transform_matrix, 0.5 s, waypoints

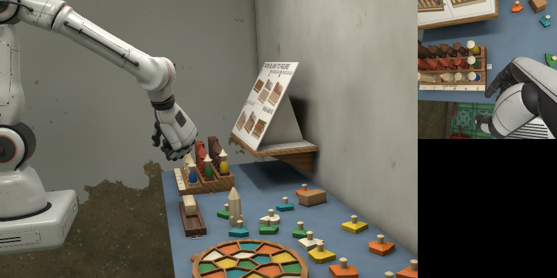R 469 172 167, -39 69 -61, 77 -13 -63, 26, tips 21 34 176, 21 100 178, 9 62 105, -14 57 94, -30 55 84. Base. Camera 436 -1289 433, 11 98 -17, 99 -12 -8
matrix: 0.515 0.766 -0.386 0.469 0.713 -0.133 0.688 0.172 0.476 -0.629 -0.615 0.167; gripper: 0.026; thumb: 0.021 0.034 0.176; index: 0.021 0.100 0.178; middle: 0.009 0.062 0.105; ring: -0.014 0.057 0.094; little: -0.030 0.055 0.084
base: 0.000 0.000 0.000

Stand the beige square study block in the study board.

matrix: 0.062 0.995 -0.079 0.509 0.777 0.001 0.630 0.029 0.626 -0.100 -0.773 0.143; gripper: 0.025; middle: 0.009 0.061 0.105; little: -0.030 0.056 0.084
